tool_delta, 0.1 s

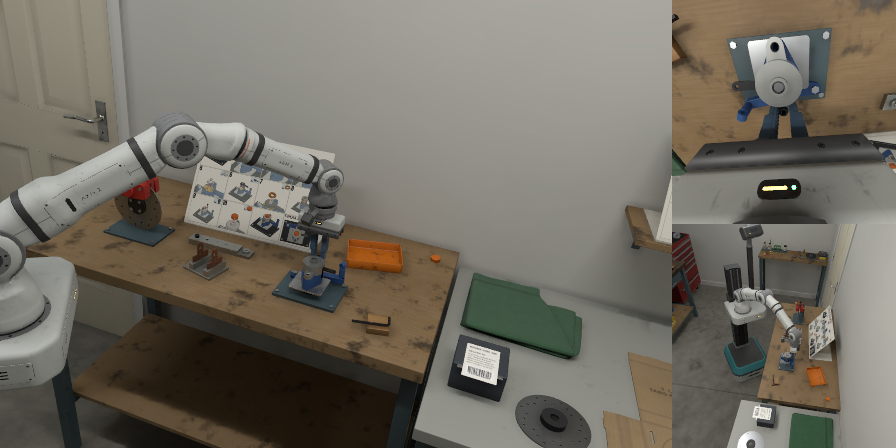R 31 757 1233, 1 100 1, -94 0 33, 15. Base. Camera 852, 5 47 88, 99 -10 0

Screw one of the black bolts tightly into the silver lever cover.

R492492500500501500499 B500500500
